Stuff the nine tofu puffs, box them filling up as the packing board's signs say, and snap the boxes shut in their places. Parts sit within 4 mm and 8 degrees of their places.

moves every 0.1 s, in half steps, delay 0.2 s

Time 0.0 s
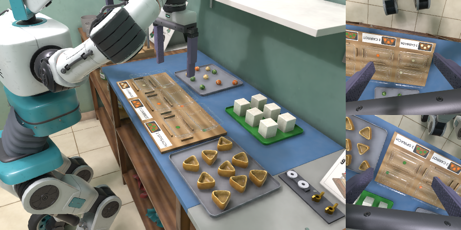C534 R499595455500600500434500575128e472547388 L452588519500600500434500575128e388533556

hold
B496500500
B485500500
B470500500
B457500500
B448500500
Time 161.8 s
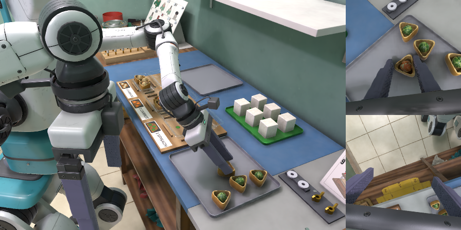C534 R469595332500600500509500600128e402547305 L538647406559580488480500402044e487577486

L480432559500514500500
L471456588500520500500
L467488608501524502500
L465504615501526502500
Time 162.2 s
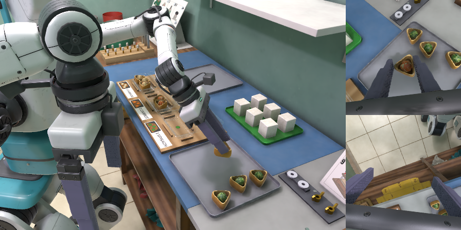C534 R469595332500600500509500600128e402547305 L533634421558579481469500405044e485569503

L463506616501528502500e444508647
L462504618501530502500e426510643
L462504618501530502500e409520638
L462506618501530502500e395530626
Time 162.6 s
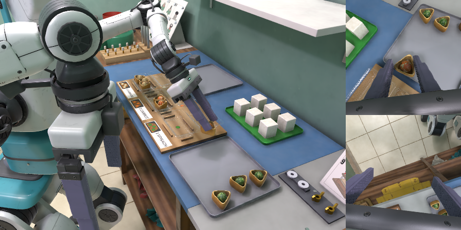C534 R469594332500600500509500600128e402547305 L525634446552580469449500414044e473570535

L462508618501530502500e383532610
L458504616501530502500
L450502612501530502500
L432500602501530502500
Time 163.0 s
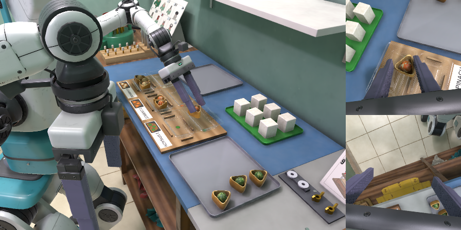C534 R469595332500600500509500600128e402547305 L517635469545580460433500426044e447577560

L417500592501530502500
L403498577500530500500
L395498570501528502500
L401502574501526502500e384546496
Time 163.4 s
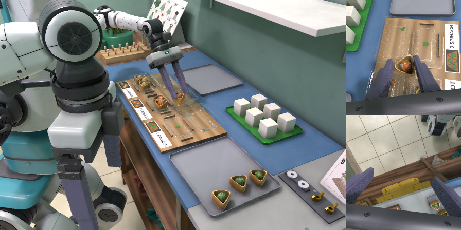C534 R469595332500600500509500600128e402547305 L496634490534579450417501445044e417588569

L417508579501524502500e397546488
L441512568500518503500e429532486
L463512551501512504500e458514492
L484508528e485506497
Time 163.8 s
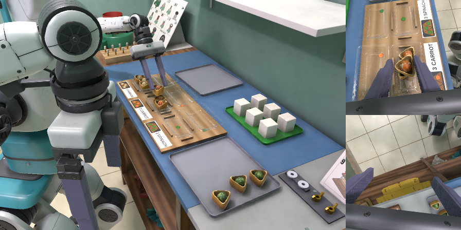C534 R469594332500600500509500600128e402547305 L482635504527579445410501457044e395597568

L495504509
hold
hold
L501514502
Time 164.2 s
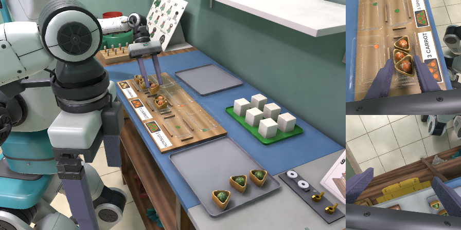C534 R469595332500600500509500600128e402547305 L479636508525580445409500459044e393598567

L500526503500500500500
L500530503
L500530500
L502528499
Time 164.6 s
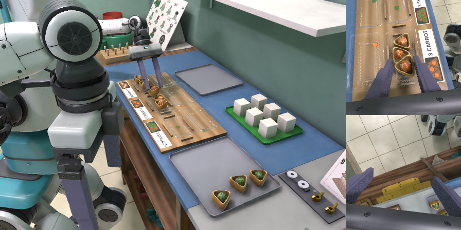C534 R469594332500600500509500600128e402547305 L479642508524580445409500459044e392598567

L500524497
L499514498
hold
hold
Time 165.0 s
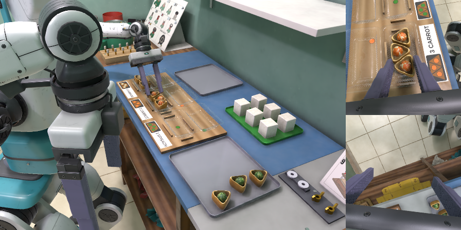C534 R469594332500600500509500600128e402547305 L479646508524580445409500459044e391597567

L501500502
L501500502500500500505
L500500500
hold
hold
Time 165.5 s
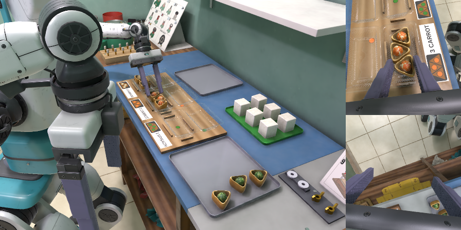C534 R469594332500600500509500600128e402547305 L480646508524580445409500459049e391597567

L500496500
L502476496
L511454489500498500500e516502505
L537446469500490500500e549492511
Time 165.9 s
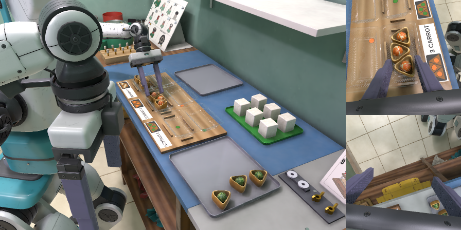C534 R469595332500600500509500600128e402547305 L479645508524580445409500459049e392597567

L567452449500482500500
L587474433500478500500
L597496426500474500500
L593504418499472498500
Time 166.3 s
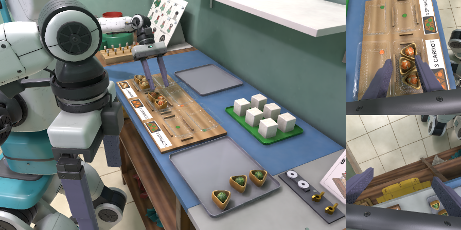C534 R469594332500600500509500600128e402547306 L490635499529580448413500451049e408591570

L586504409499472498500
L574500400499470498500e629454464
L565500394499468498500e631450444
L561498392500468497500e632452426
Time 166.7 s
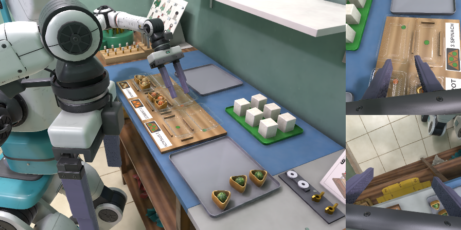C534 R469594332500600500509500600128e402546305 L510635480539580455425499434049e436581565

L560498391500470497500e627458410
L559498389499470498500e618464394
L558498392499468498500
L557498393499468498500
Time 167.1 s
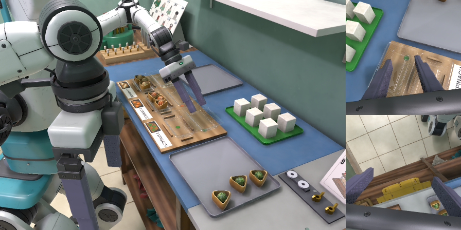C534 R469594332500600500509500600128e402546305 L523635456548580465442500419049e464572546

L555498392499470498500
L557498390502470499500e561490357
L558498392502470499500e545492352
L559502394500472497500e529504351
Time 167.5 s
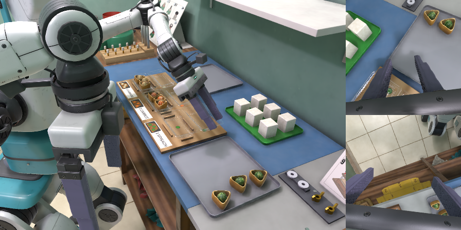C534 R469594332500600500509500600128e402546306 L535634432555580477462499407049e482569516

L559510396499474498500e516520354
L558522402499476498500e503532356
L556532412500478497500
L544532433500482497500
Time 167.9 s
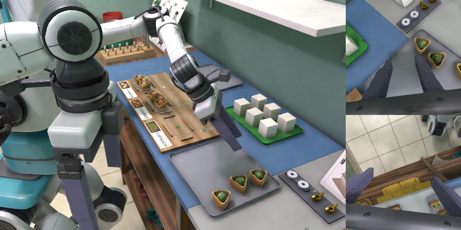C534 R469595332500600500509500600128e402547306 L548635409558581489482500402049e486572483

L533526457500488497500
L519514483
L509506498
hold
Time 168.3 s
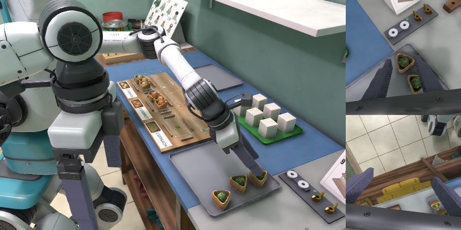C534 R469595332500600500509500600128e402547306 L556642395560580497494500400049e482579464

L501500502
L503502500
L507514500
L511528501
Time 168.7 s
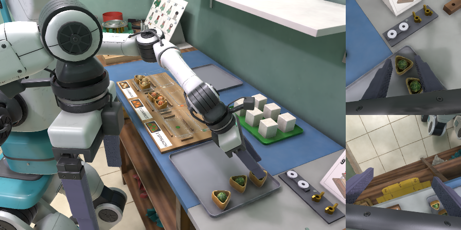C534 R469595332500600500509500600128e402547305 L556642395560580496494500400049e482579465

L513532500500502500500
L513528500
L507518500
hold
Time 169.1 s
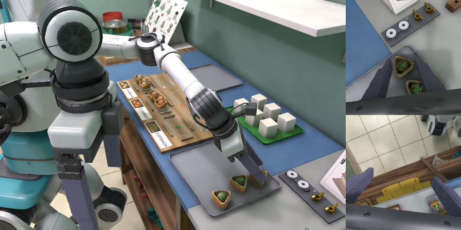C534 R469594332500600500509500600128e402547305 L559648395560580496493500400049e482583463

hold
hold
L500498500500500500497
hold
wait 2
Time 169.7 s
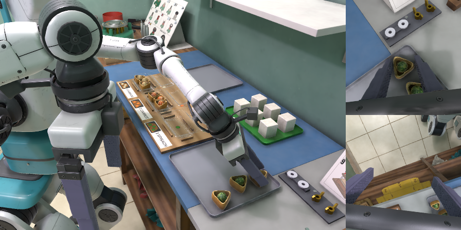C534 R469595332500600500509500600128e402547305 L559649395560580496493500400049e482584463

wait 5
L500500500500500500497
L500500500500500500497
hold
L500500500500500500497
hold
L500500500500500500496
L500500500500500500509
L500500500500500500490
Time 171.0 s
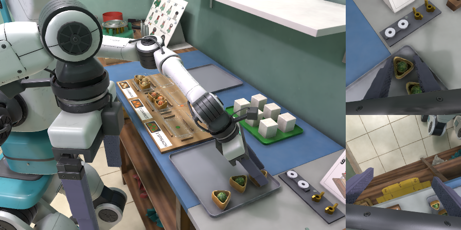C534 R469595332500600500509500600128e402547305 L559649395560580496493500400044e482584463

hold
hold
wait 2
L500500500500500500510
L500500500500500500508
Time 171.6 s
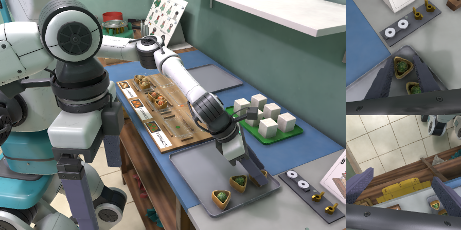C534 R469595332500600500509500600128e402547305 L559649395560580496493500400042e482584463

hold
hold
hold
hold
hold
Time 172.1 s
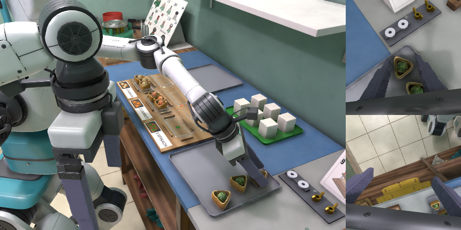C534 R469595332500600500509500600128e402547305 L559649395560580496493500400050e482584463

hold
L500500500500500500496
hold
hold
hold
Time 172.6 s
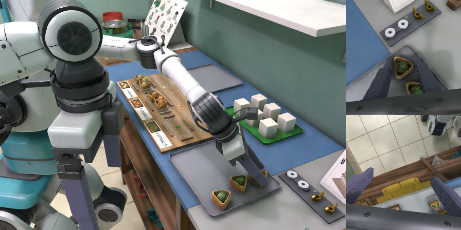C534 R469595332500600500509500600128e402547305 L559649395560580496493500400045e482584463

hold
hold
L500500500500500500497
hold
hold
L500500500500500500497
L500500500500500500496
L500500500500500500509
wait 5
L500500500500500500505
hold
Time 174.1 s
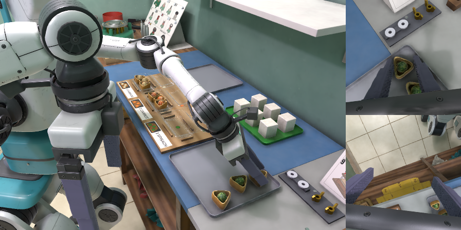C534 R469595332500600500509500600128e402547305 L559649395560580496493500400044e482584463

hold
hold
L500500500500500500497
hold
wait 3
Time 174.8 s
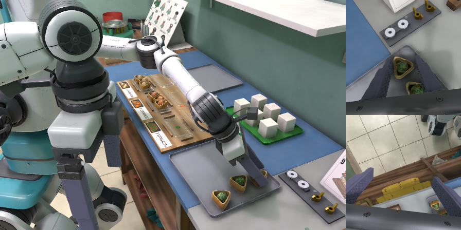C534 R469595332500600500509500600128e402547305 L559649395560580496493500400046e482584463

hold
hold
L500500500500500500497
L500500500500500500497
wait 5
L498476501
L493450508500498500500
L478432527500488500500
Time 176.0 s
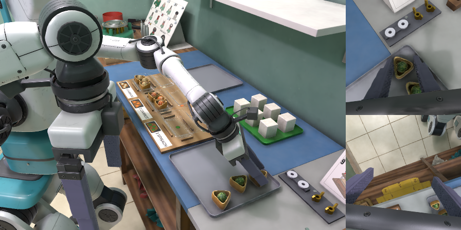C534 R469595332500600500509500600128e402547305 L559645396560580496493500400044e482583463

L462430549500478500500
L443454574500468500500
L426486595501460502500
L418500603501454502500
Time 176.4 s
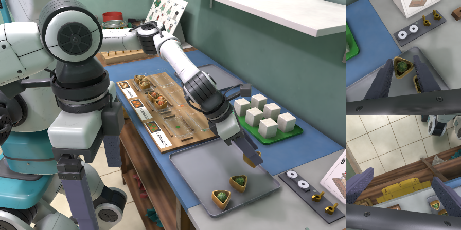C534 R469595332500600500509500600128e402547305 L551634405561579505508500400044e484572472

L416502605501450502500
L416502605501448502500
L415502606501448502500
L415502606501450502500e496474544
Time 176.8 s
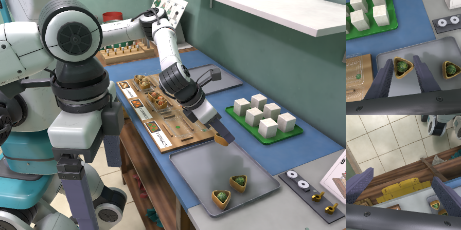C534 R469595332500600500509500600128e402547305 L533633428555580525542500409044e485567484

L415504603501452502500e485448537
L418508601501454502500e482448536
L424512594501460502500e482454532
L439514575500470503500e485468527
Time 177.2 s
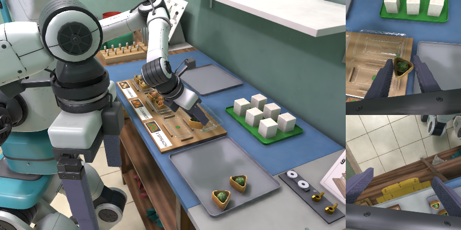C534 R469595332500600500509500600128e402547305 L515634450544580542570499429044e482559494

L458510550500478503500
L477508525
L492504509501496502500
hold
